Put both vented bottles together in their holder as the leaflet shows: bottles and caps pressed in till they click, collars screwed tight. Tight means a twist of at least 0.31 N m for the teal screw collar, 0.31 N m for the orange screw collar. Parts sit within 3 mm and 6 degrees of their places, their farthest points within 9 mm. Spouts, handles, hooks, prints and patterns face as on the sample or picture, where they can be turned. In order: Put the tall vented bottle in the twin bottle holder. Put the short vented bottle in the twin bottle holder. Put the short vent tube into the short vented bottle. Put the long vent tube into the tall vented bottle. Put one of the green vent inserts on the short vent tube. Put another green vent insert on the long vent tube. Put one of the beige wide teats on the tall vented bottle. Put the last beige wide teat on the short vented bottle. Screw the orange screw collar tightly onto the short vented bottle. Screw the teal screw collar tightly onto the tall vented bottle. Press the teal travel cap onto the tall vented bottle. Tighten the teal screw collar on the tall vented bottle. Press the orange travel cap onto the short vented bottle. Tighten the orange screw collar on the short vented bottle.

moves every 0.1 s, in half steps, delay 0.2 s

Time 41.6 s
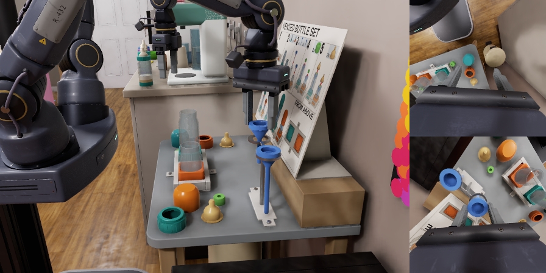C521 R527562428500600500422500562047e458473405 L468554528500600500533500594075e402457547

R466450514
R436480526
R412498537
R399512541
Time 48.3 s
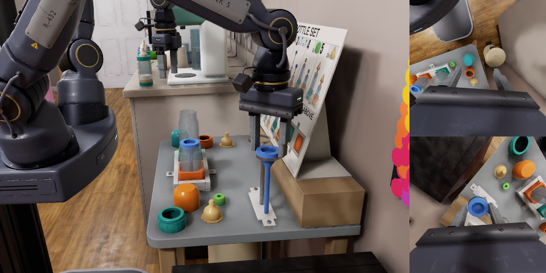C521 R528570407500600500422500562050e459477396 L468554528500600500533500594075e402457547

hold
hold
R497500501500500500497
R497500501500500500496
R497500501500500500509
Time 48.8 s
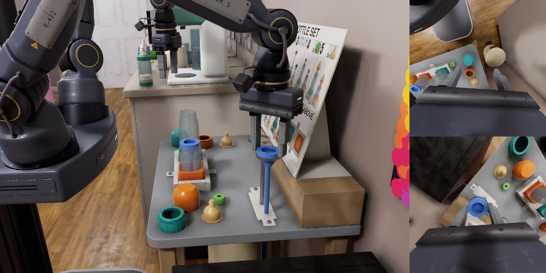C521 R528570407500600500422500562047e459477396 L468553528500600500533500594075e402457547

hold
hold
R498500499500500500497
R498500499500500500509
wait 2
R498490499
R498478499
R499450502
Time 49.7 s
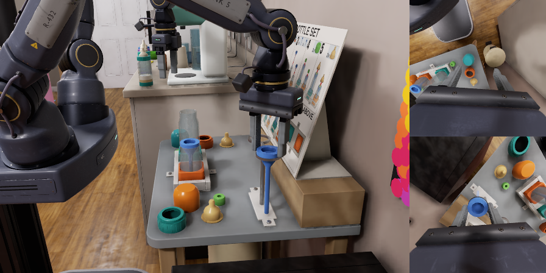C521 R528570407500600500422500562046e459477396 L468554528500600500533500594075e402457547

R497426501
R497402501
R497394501
R500388500
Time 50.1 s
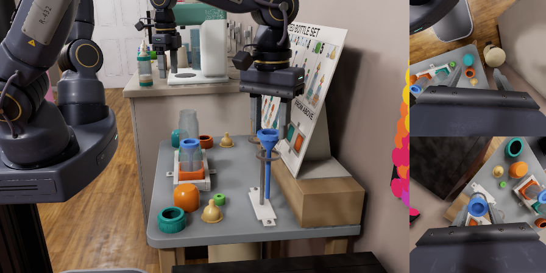C521 R528559407500600500422500562046e456474396 L468553528500600500533500594075e402457547

R496394503
R488414514
R478434531
R460456558
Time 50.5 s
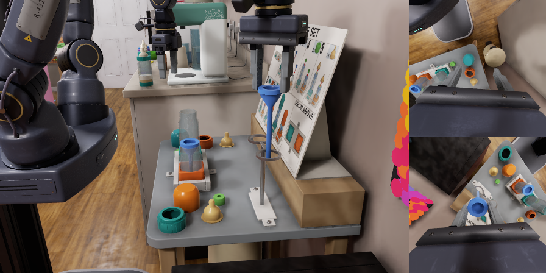C521 R528536407500600500422500562046e451470397 L468554528500600500533500594075e402457547

R444470580
R437482589
R435488595
R435494593
